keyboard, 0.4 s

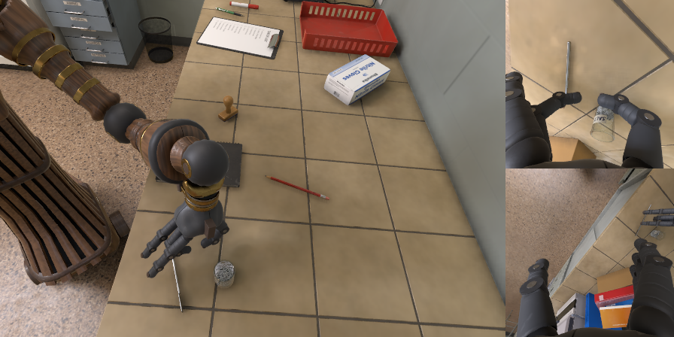R -345 263 9, 0 100 0, 79 0 61, 126, tips 0 -75 145, 23 74 147, 0 74 147, -23 74 147. L -76 597 212, -12 95 -28, 86 24 44, 22, tips 0 20 128, 23 -97 134, 0 -19 130, -23 -98 133. Camera 636, 6 81 58, 100 -8 0

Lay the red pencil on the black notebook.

L> d71 r2 w65 i3 q13 j1 ring 0 -2 0
